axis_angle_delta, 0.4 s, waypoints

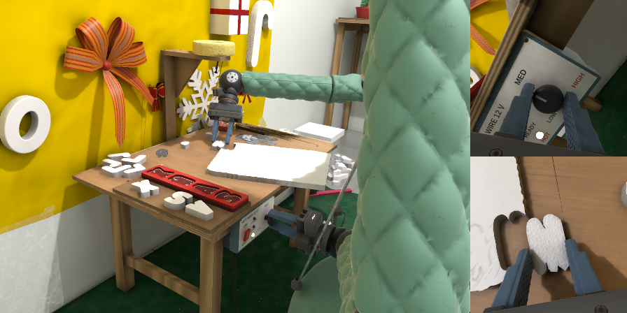R 670 -129 424, -25 54 -81, 91 42 0, 36. L 340 52 334, 100 7 0, 2 -29 -96, 32. Camera -75 787 827, 56 -75 -36, -79 -61 5

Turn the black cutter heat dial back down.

right position: -3.0 -1.8 2.9; rotation: -0.01 -0.04 -1.00 8.2; gripper: 3.2
left position: 0.0 0.1 0.0; rotation: -1.00 -0.07 0.00 21.8; gripper: 2.6
